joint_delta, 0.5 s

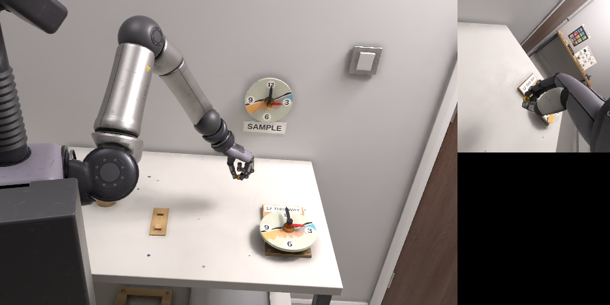R joints 141 12 -42 116 -63 -16 121, 322 -495 118, 0 0 -100, -16 -99 0, 6, tips 13 29 105, 20 48 106, 5 46 104, -9 36 48. Torso joints 785. Base. Camera -627 -185 830, 81 -23 -54, -24 -97 6

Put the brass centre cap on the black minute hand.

R554630324479492514472494t502507498i499494498m500499500r500500500
